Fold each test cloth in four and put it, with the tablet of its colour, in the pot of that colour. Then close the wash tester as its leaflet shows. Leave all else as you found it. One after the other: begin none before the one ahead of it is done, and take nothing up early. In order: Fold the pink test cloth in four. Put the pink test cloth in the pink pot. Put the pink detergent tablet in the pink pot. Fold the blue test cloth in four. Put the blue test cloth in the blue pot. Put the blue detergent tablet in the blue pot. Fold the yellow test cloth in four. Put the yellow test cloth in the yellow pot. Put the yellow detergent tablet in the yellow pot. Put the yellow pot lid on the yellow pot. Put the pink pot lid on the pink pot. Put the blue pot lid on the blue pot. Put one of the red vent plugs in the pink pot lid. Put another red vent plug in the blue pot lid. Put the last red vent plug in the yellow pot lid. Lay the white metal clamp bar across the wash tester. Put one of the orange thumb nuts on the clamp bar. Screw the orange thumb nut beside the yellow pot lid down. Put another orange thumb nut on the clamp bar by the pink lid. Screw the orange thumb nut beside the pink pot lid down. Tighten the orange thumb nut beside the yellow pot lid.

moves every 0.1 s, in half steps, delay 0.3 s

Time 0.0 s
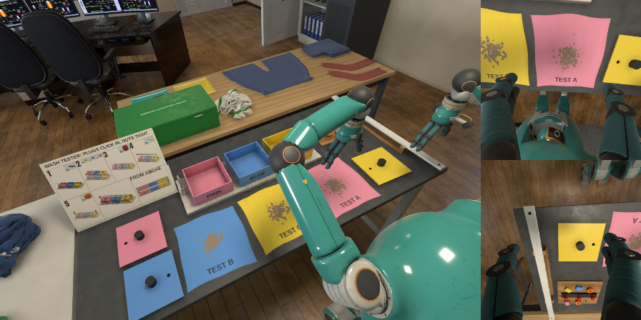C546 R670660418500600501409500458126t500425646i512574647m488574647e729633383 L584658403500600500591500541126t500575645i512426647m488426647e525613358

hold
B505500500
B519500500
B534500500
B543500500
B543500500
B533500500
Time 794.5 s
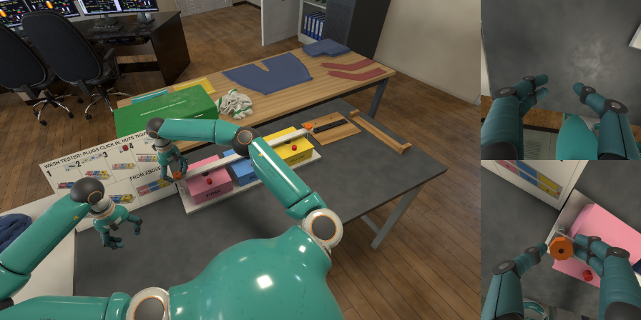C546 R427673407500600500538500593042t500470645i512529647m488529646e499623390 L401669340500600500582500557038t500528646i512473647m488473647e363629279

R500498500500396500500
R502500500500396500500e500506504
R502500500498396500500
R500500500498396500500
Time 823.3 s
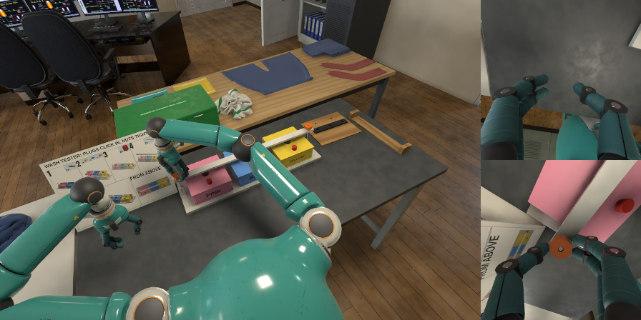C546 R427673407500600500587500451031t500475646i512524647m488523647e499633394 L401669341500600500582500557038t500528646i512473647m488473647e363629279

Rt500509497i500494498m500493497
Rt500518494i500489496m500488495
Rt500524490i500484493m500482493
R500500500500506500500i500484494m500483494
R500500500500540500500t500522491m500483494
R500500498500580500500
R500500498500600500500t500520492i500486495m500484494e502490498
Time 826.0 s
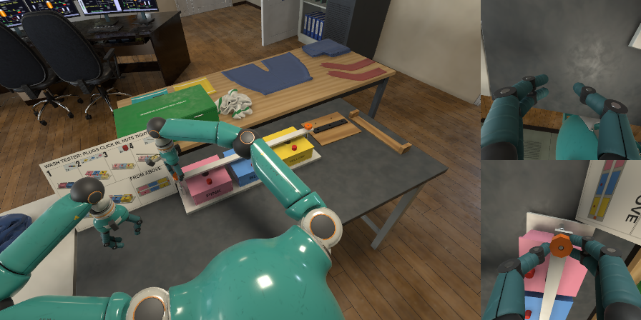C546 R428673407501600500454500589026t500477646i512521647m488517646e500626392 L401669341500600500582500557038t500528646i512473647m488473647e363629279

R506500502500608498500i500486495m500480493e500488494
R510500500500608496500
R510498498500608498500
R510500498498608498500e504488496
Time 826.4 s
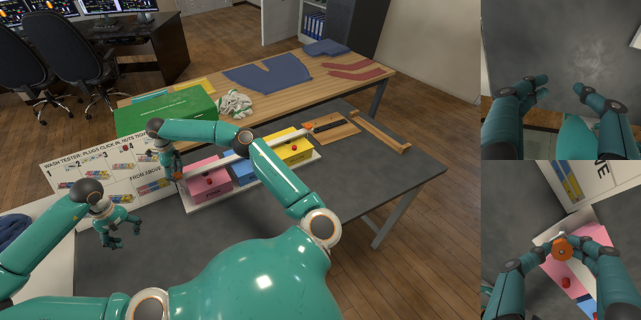C546 R425673407499600500530500595022t500480645i512515646m488523647e499624390 L400669341500600500582500557038t500528646i512473647m488473647e363629279

R510500494498602498500e504484494
R511498488500568498500
hold
hold
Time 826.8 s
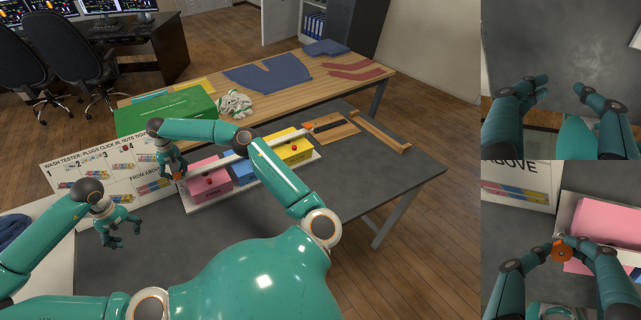C546 R426674408499600500589500546019t500480645i512509644m488523647e499622389 L400669341500600500582500557038t500528646i512473647m488473647e363629279

hold
Rt500511496i500500499m500489497
Rt500501500i500500499m500499500
Rt500499500i500502500m500501500
R507496482t500498500i500504500m500503500
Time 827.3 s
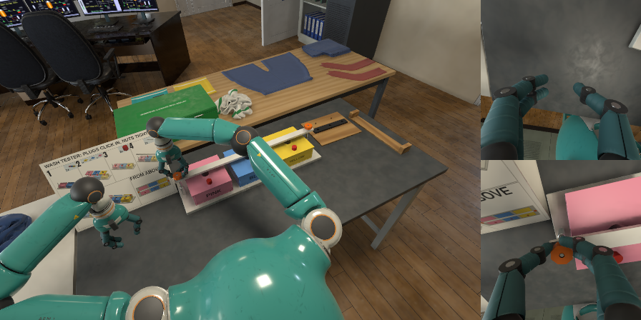C546 R426674409500600501596500527019t500478645i512505643m488523647e499621389 L400669341500600500582500557038t500528646i512473647m488473647e363629279

Rt500498499i500506500m500504500
Rt500494499i500515502m500508500
Rt500491500i500527504m500511500
Rt500494500i500532504m500511500
Rt500498501i500534504m500504500
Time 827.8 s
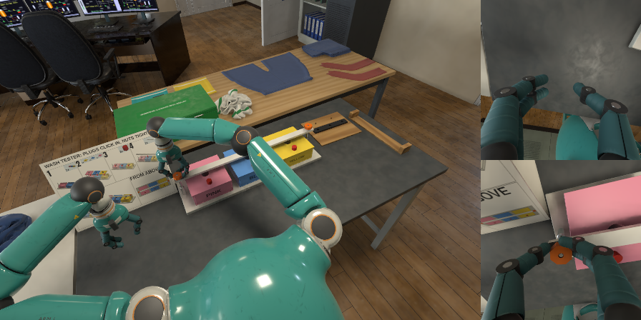C546 R426674409500600501596500527025t500474645i512506642m488525646e499621389 L400669341500600500582500557038t500528646i512473647m488473647e363629279

Ri500511501m500498500
Rt500501500i500498501m500496500
R498498502i500492500
Ri500494500m500498500
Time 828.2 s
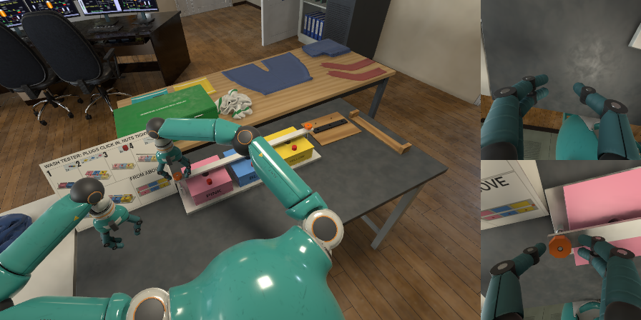C546 R427673406500600500596500527050t500468646i512538646m488534647e500621389 L401669340500600500582500557038t500528646i512473647m488473647e363629279

hold
hold
hold
hold
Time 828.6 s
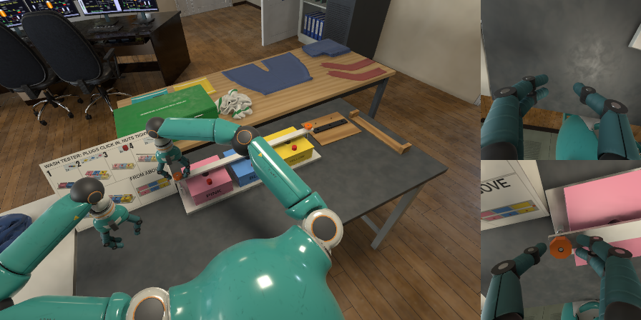C546 R427673407500600500596500527044t500469645i512531646m488530647e499621389 L401669341500600500582500557038t500528646i512473647m488473647e363629279

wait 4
R502500500500458500500t500501500m500499500
R502502498498414500500t500506499i500495499m500495499
R500502500498400500500t500503500i500498500m500498500e502512506
R500502500500398500500t500499500m500500501
R500502500500396500500m500501501
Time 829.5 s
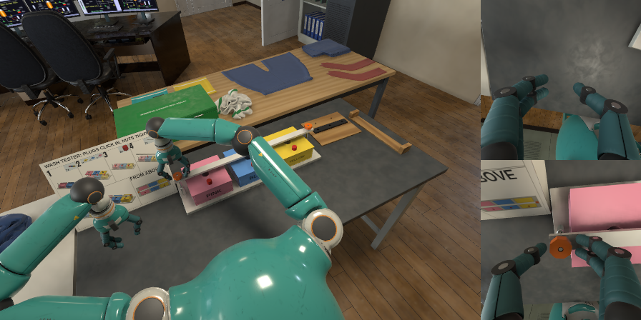C546 R427673407500600500583500556042t500471645i512530646m488529646e500622390 L401669341500600500582500557038t500528646i512473647m488473647e363629279

R500502500500398500500m500501500e502508504
R500502500500398502500
R500500500500404502500
R500502500500440500500
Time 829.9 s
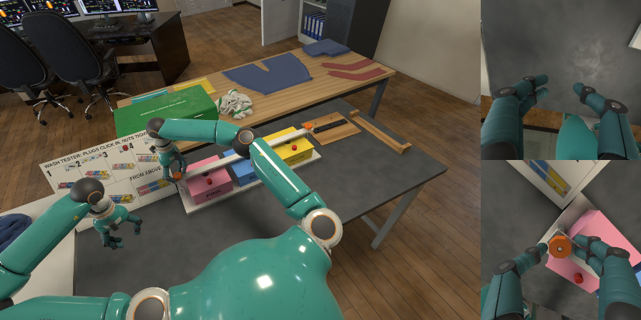C546 R427673407500600500521500598041t500470645i512529646m488529647e500624391 L401669341500600500582500557038t500528646i512473647m488473647e363629279

hold
R500500500500496500500
Rt500503500i500496500m500496500
R500500500t500504500m500495500
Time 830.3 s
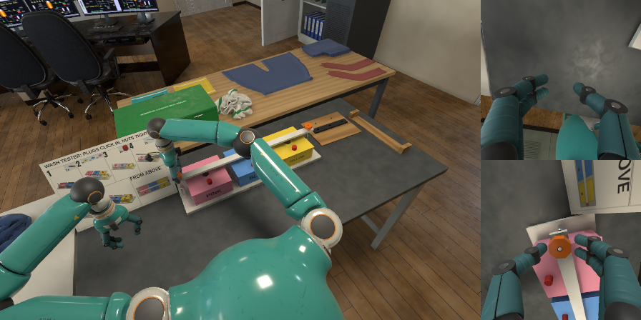C546 R427674407500600500475500597042t500470645i512529646m488529647e500626392 L401669341500600500582500557038t500528646i512473647m488473647e363629279

Rt500504500i500496500m500495500
Rt500504500i500496500m500495500
Rt500504500i500496500m500495500
Rt500499500i500496500m500495500
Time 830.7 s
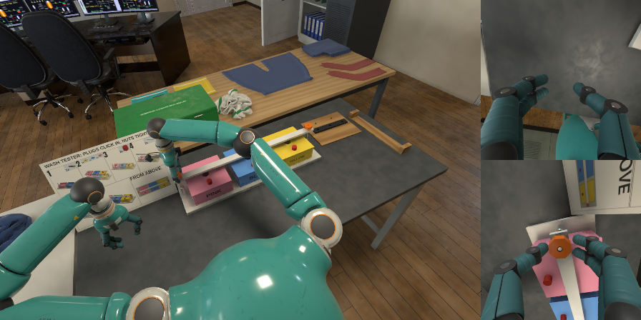C546 R427674407500600500474500597035t500473645i512525646m488525647e500626392 L401669341500600500582500557038t500528646i512473647m488473647e363629279

Ri500496500m500495500
Ri500499500m500499500
Rt500515496i500491497m500490496
Rt500529488i500480492m500480491
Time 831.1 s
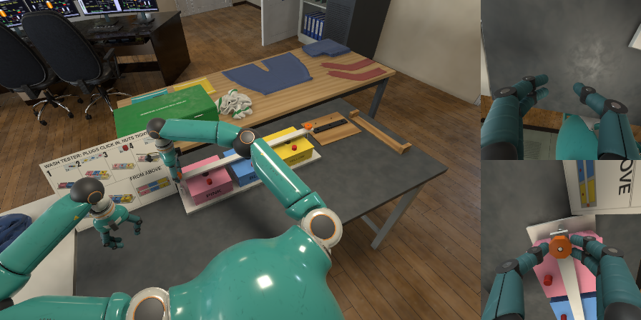C546 R427673407500600500475500597030t500473645i512521646m488520647e500626392 L401669341500600500582500557038t500528646i512473647m488473647e363629279

Rt500538480i500472487m500472486
Rt500535481
Rt500535481i500472487m500472487
hold
